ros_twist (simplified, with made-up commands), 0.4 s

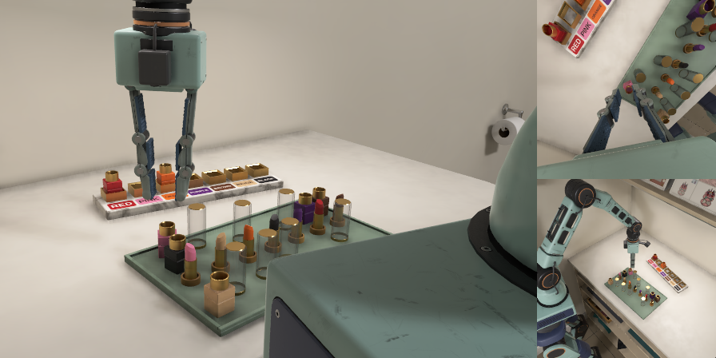R 509 100 102, 0 1 -100, -46 -89 -1, 27. Camera -92 263 328, 84 -43 -34, -44 -90 4

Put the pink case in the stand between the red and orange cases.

twist: {linear: {x: -0.022, y: 0.007, z: -0.020}, angular: {x: 0.00, y: -0.01, z: -0.06}}
gripper: {position: 0.027}
